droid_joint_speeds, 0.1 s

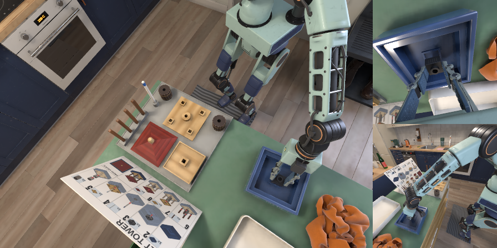R joints -62 52 -5 75 -15 37 45, 434 559 74, 34 15 -93, -42 91 -1, 37. Torso joints 405. Base. Camera 679 473 879, -13 -35 -93, -78 62 -13

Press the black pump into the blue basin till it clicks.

[-0.01, 0.00, 0.00, 0.01, 0.00, -0.01, 0.01, 1.00, 0.000, 0.000, 0.000, 0.00]
